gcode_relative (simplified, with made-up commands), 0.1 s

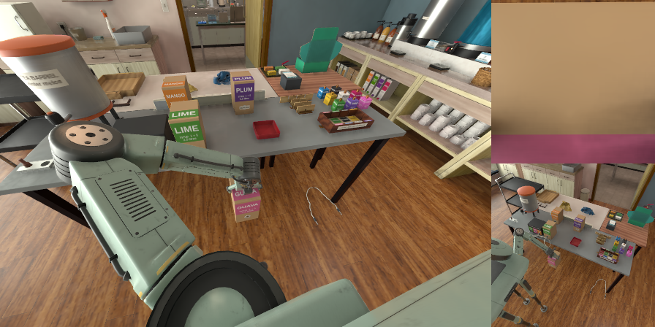R 626 -151 708, 36 -3 -93, -12 -99 -1, 110. Base. Camera 233 -26 1327, 64 -22 -74, -32 -95 0

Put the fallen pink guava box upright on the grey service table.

G91 G1 X-0.2 Y-0.6 Z20.1 A-0.2 B-0.1 C0.0 S101.0
